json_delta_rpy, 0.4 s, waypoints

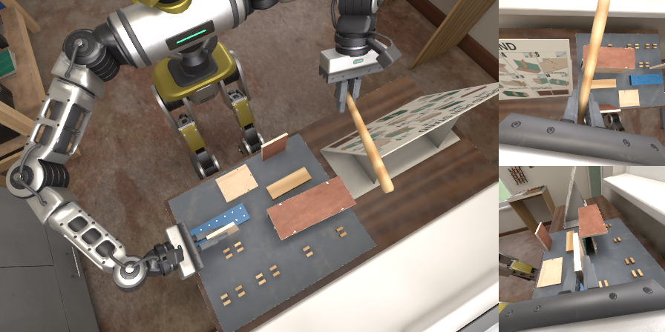R 516 -152 168, 0 90 -44, 100 0 0, 7. L 424 225 315, 41 -10 -91, -25 -97 -1, 12. Base. Camera 621 -86 806, -33 11 -94, 47 88 -6

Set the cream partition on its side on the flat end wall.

{"right": {"position": {"x": -3.3, "y": 0.0, "z": 1.8}, "rotation": {"roll": 0.2, "pitch": 0.1, "yaw": 0.1}, "grip": 0.00}, "left": {"position": {"x": 0.2, "y": 0.6, "z": 0.6}, "rotation": {"roll": 0.2, "pitch": 0.1, "yaw": -0.2}, "grip": 0.00}, "base": {"forward": 0.1, "left": 0.0, "turn_left": 0.0}}
